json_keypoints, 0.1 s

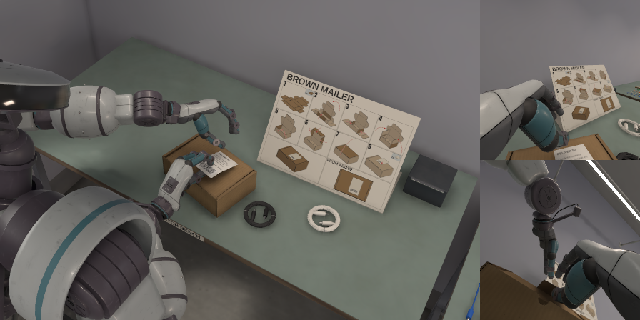R 622 -6 920, 90 -13 -41, 40 -5 91, 22, tips 21 36 153, 30 79 155, 6 78 154. L 743 -10 949, 17 -62 -77, -94 15 -32, 37, tips 21 -29 153, 29 -87 154, 6 -87 154. Base. Camera -244 -621 2053, 60 34 -72, 53 -85 3
{"right": {"points": [514.0, 9.6, 968.8, 613.9, -5.4, 900.7, 630.9, -7.4, 939.1], "thumb": [21.2, 36.1, 153.1], "index": [30.3, 78.7, 155.2], "middle": [6.0, 78.3, 154.2]}, "left": {"points": [723.0, 63.6, 1041.7, 716.1, -6.1, 940.1, 769.6, -14.4, 958.3], "thumb": [21.4, -29.0, 153.1], "index": [29.5, -86.5, 154.2], "middle": [6.1, -86.6, 154.0]}, "base": [0.0, 0.0, 0.000]}

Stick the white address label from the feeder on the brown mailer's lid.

{"right": {"points": [513.9, 9.4, 969.0, 613.8, -5.5, 900.7, 630.9, -7.5, 939.5], "thumb": [20.8, 35.7, 153.1], "index": [30.3, 78.6, 155.0], "middle": [6.0, 77.7, 154.0]}, "left": {"points": [716.6, 47.4, 1018.8, 709.8, -22.1, 917.1, 763.7, -30.3, 935.3], "thumb": [21.2, -29.4, 153.4]}, "base": [0.0, -0.2, 0.000]}
